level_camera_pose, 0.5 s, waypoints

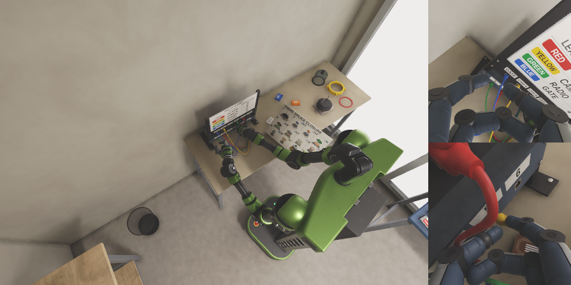R 156 1632 948, 8 74 66, 96 12 -26, 0, tips 0 -4 144, 12 16 149, -12 -22 98. L -28 1401 677, -40 55 74, 51 -53 67, 0, tips 0 13 146, 12 -21 146, -12 22 97. Base. Camera 2552, -4 89 45, 100 5 0
R539908487508574566596512474000t500500500i500500500m500500500 L493850419460555574551447567000t500500500i500500500m500500500 B500500500

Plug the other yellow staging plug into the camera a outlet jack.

R539908487499575567599511489000t500499500i500495499m500500499 L493850420i500499500
